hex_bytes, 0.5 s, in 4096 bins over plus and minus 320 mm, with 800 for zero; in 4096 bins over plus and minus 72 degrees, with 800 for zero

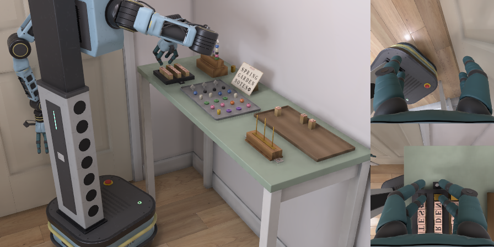R -106 742 2022, -21 88 42, 90 0 44, 24, tips 19 -20 131, 19 20 131, -19 21 132, -19 -21 131. L -701 1161 1982, 0 100 0, -3 0 100, 112, tips 19 66 131, 19 -66 131, -19 -66 131, -19 66 131. Base. Camera 1626, -1 47 88, 100 1 0

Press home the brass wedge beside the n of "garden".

7CB83C865800800800E078008127FB8007E17F98007D37F480082E7F4800800800800800800000800800800800800800800800800800800800800800800
